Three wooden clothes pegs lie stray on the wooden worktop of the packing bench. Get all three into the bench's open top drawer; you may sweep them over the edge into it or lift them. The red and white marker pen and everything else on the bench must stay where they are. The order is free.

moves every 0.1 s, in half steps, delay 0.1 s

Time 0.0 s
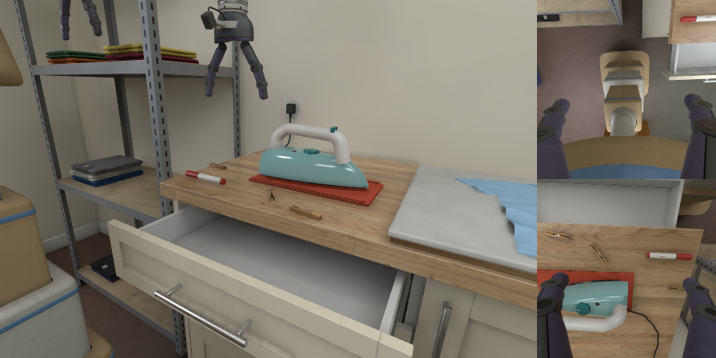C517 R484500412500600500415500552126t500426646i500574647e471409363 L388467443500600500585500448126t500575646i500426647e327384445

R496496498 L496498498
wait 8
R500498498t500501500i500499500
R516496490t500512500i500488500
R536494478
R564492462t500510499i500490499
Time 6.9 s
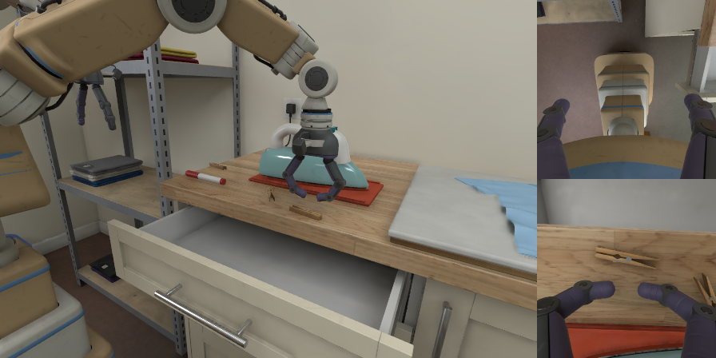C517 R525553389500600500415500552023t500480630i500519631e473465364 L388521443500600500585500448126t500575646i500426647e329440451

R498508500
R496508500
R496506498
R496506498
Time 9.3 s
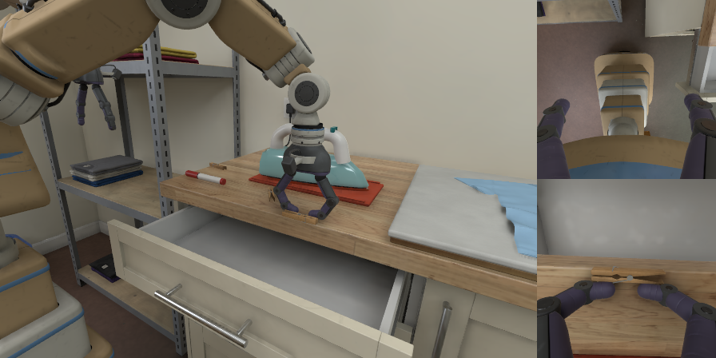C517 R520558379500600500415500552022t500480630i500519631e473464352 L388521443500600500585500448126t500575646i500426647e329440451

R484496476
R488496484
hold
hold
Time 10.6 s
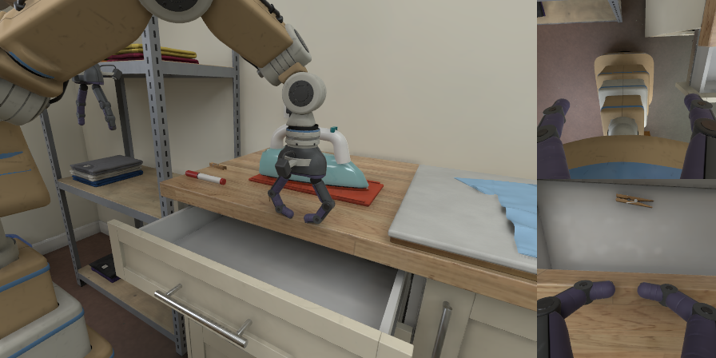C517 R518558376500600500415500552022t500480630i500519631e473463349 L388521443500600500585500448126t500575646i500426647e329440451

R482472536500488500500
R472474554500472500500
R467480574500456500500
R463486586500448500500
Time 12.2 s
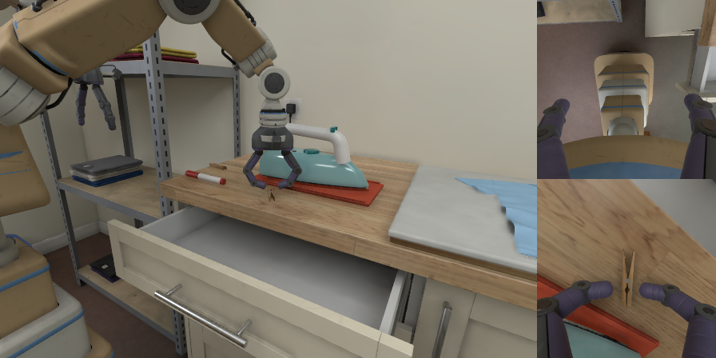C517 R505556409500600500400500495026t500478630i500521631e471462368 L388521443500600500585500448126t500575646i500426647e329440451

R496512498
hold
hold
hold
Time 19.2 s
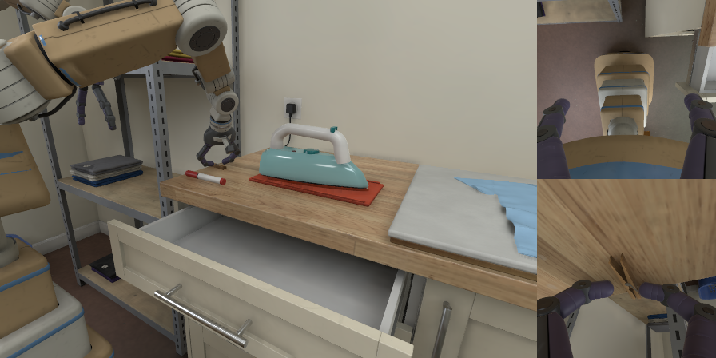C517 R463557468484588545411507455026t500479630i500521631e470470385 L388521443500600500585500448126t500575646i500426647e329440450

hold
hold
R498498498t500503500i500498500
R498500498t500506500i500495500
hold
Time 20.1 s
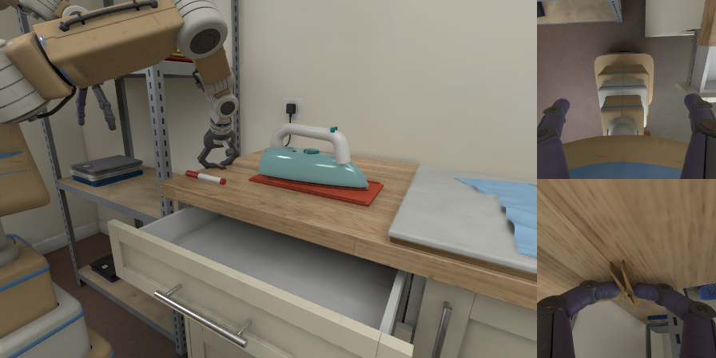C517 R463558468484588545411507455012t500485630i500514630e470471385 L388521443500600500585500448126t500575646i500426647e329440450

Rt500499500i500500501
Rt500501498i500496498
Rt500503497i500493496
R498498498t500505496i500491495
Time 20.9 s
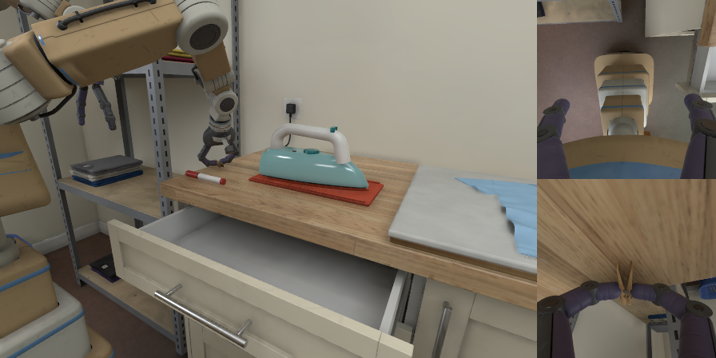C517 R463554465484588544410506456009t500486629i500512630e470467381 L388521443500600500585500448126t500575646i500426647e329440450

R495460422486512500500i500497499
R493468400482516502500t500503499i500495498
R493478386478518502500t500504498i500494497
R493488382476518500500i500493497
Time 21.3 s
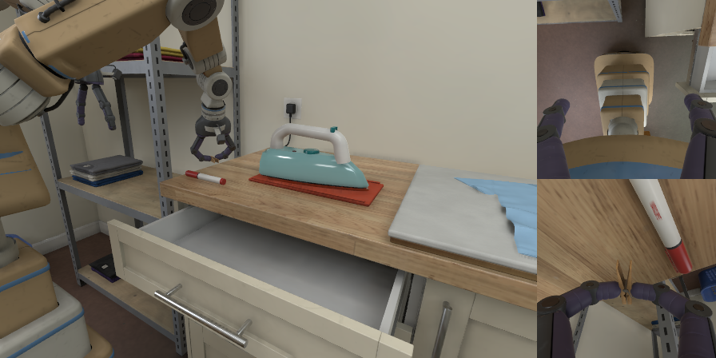C517 R463548445488593536406501466009t500487629i500511630e471461367 L388521443500600500585500448126t500575646i500426647e329440450

R493494382474520500500t500505497i500493496
R493496382474522500500i500492495e500494442
R493498380474522498500e500498440
R493502380474522496500t500506498i500491495e498500444
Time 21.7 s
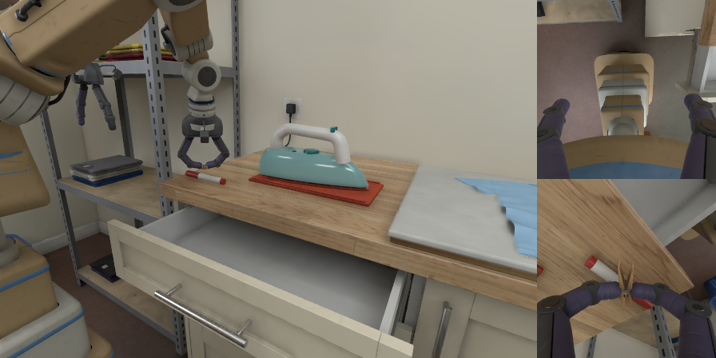C517 R462548419493597521402497481008t500487629i500511630e471459352 L388521443500600500585500448126t500575646i500426647e329440450

R493518386476522496500
R495538396476522496500
R495558424478518496500
R496574452482514496500
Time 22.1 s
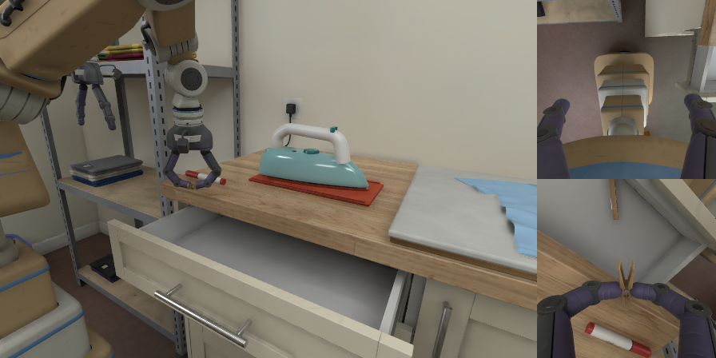C517 R461556398498600507400498497007t500488629i500511630e472462345 L388521443500600500585500448126t500575646i500426647e329440451

R496580478488510496500
R498582492492508496500
R498580498
R496578498
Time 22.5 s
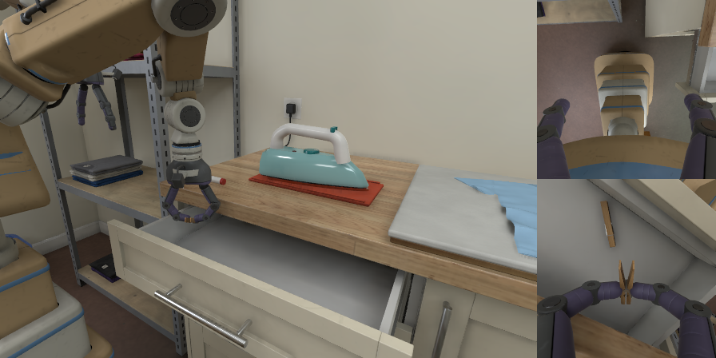C517 R461574395500600499400500503007t500488629i500511630e476469356 L388521443500600500585500448126t500575646i500426647e329440450

R498566498
R498554500
R498542500
R498532500
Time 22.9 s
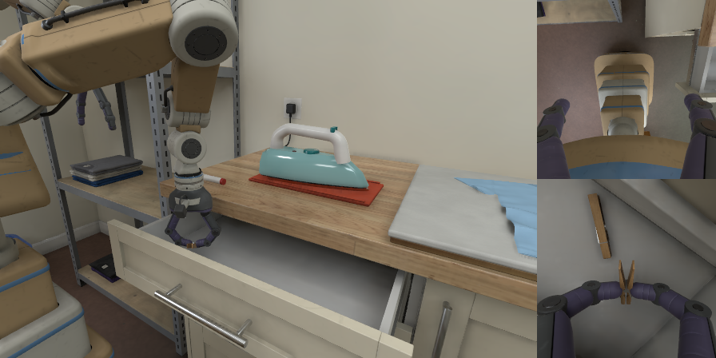C517 R461587394500600500400500503007t500488629i500511630e478477362 L388521443500600500585500448126t500575646i500426647e329440450

R498516500
Rt500504498i500491496
Rt500502499i500494497
R496496500i500495498
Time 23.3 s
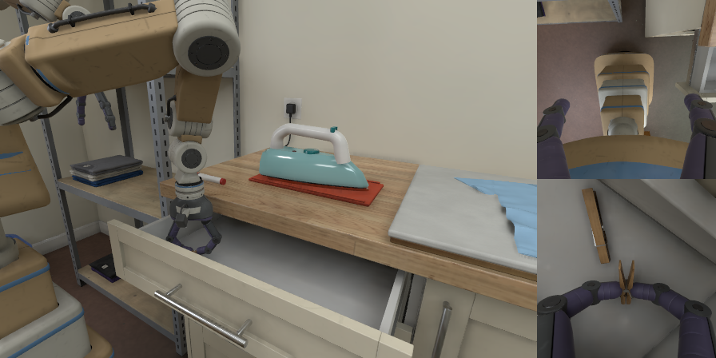C517 R461590394500600500400500503008t500487629i500511630e479478363 L388521443500600500585500448126t500575646i500426647e329440450

Rt500501499i500496498
R498494500500502500500t500501500i500499500
R498490500t500499500i500501500
R498490498500500500500t500497500i500503500
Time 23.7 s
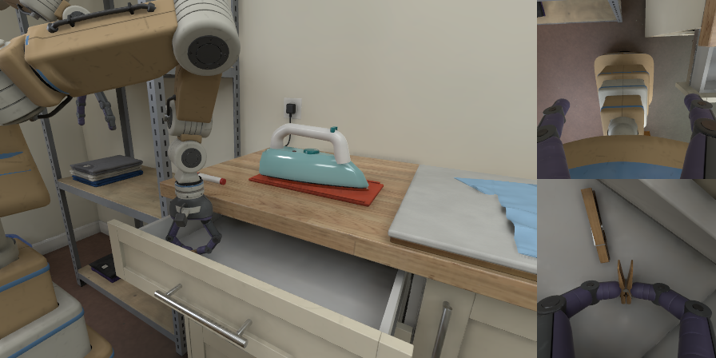C517 R461589395500600500400500504010t500486630i500512631e478478363 L388521443500600500585500448126t500575646i500426647e329440450

R498494498t500495500i500505500
Rt500492500i500509499
Rt500495500i500507500
hold
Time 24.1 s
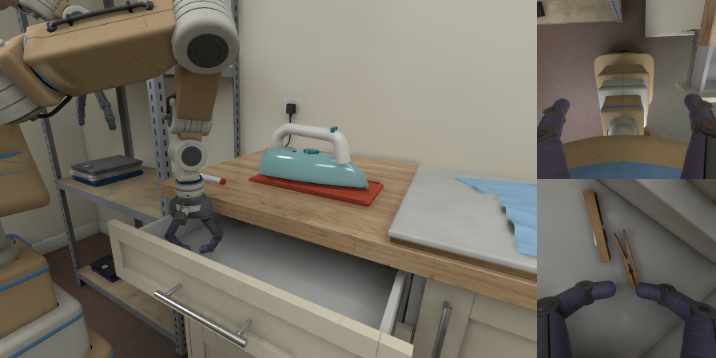C517 R461589394500600500400500503024t500479630i500520630e478478362 L388521443500600500585500448126t500575646i500426647e329440450

hold
R498486498t500499500i500501500
R498472498t500488502i500513503
R498454500t500485509i500520515
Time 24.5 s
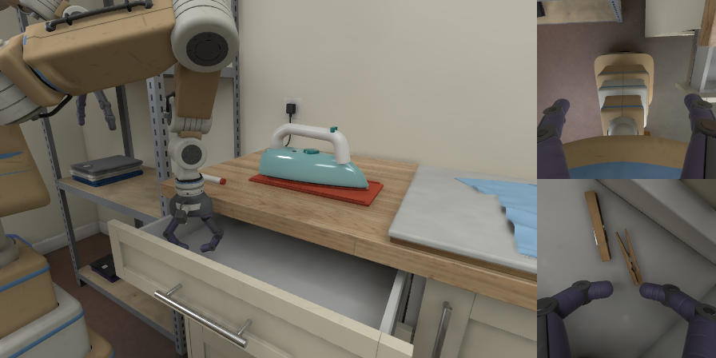C517 R462586394500600500400500503032t500475630i500523631e478476361 L388521443500600500585500448126t500575646i500426647e329440450

R496438500t500471515i500534515
R496418500t500473513e488460464
R498402500i500516503
R498392500
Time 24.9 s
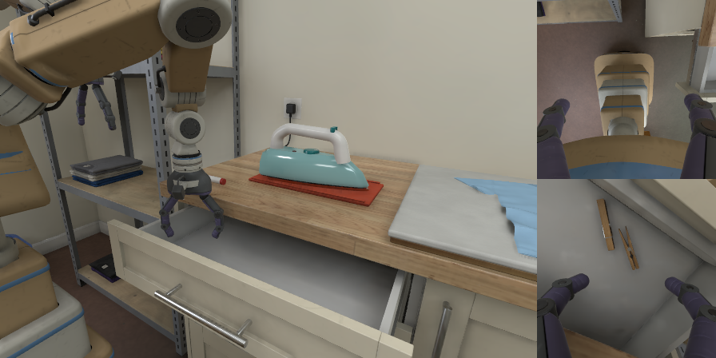C517 R461570395500600501400500503096t500444647i500556646e475467353 L388521443500600500585500448126t500575646i500426647e329440451

R496388496
R492390490t500499499
R488392484
R484402478
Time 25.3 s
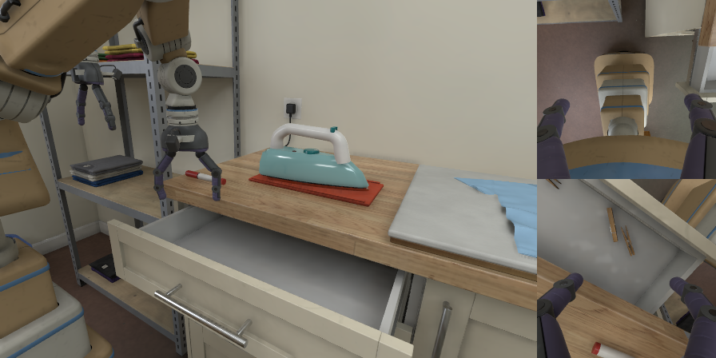C517 R460546393500600501400500503100t500442646i500558647e468457342 L388521443500600500585500448126t500575646i500426647e329440451

R482416476
R484440480e468470474
R488458486e472474484
R492476492
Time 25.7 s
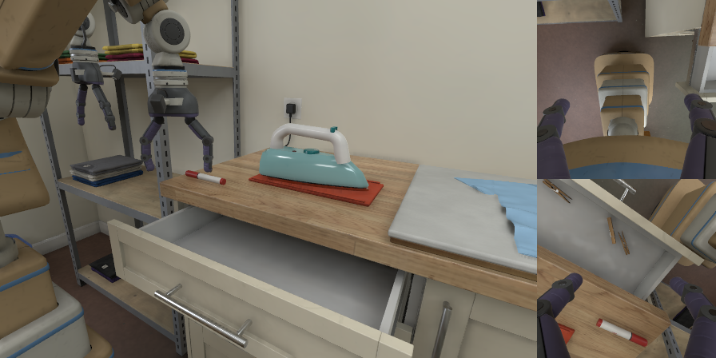C517 R458533388500600501400500504100t500441646i500558647e461451334 L388522443500600500585500448126t500575646i500426647e329440451

hold
hold
hold
hold
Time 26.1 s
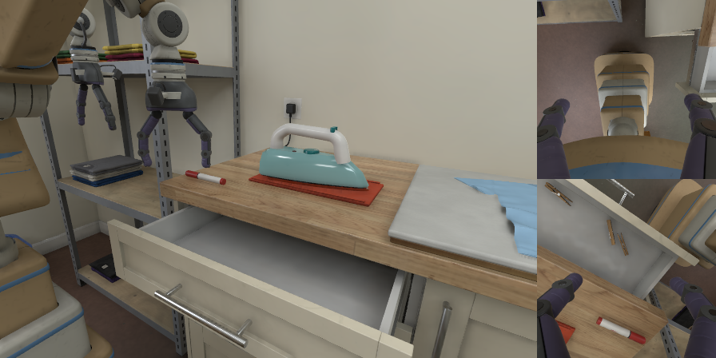C517 R458532388500600500400500503100t500441646i500558647e460450334 L388522443500600500585500448126t500575646i500426647e329440451

hold
hold
hold
hold
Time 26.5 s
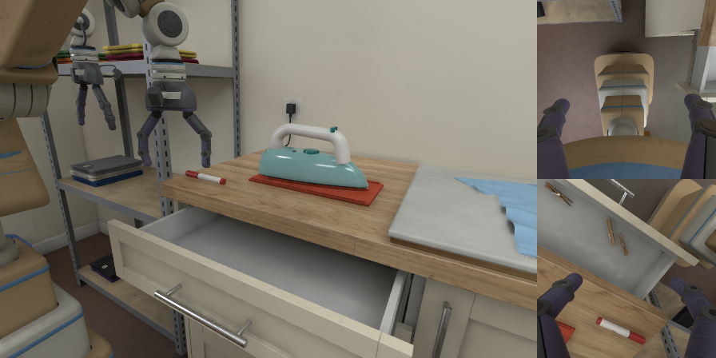C517 R458532388500600500400500503100t500441646i500558647e460450334 L388521443500600500585500448126t500575646i500426647e329440451

hold
hold
hold
hold
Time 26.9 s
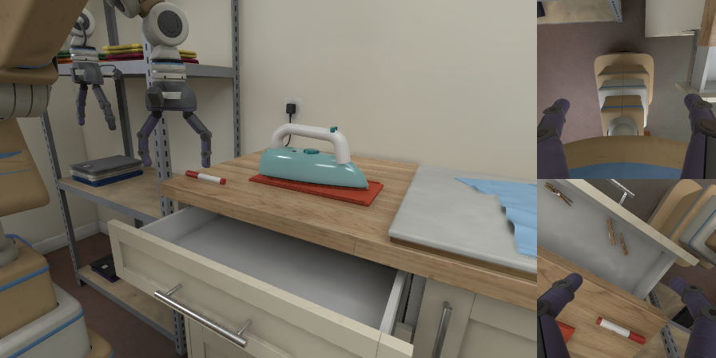C517 R458532388500600500400500503100t500441646i500558647e460450334 L388521443500600500585500448126t500575646i500426647e329440451

done
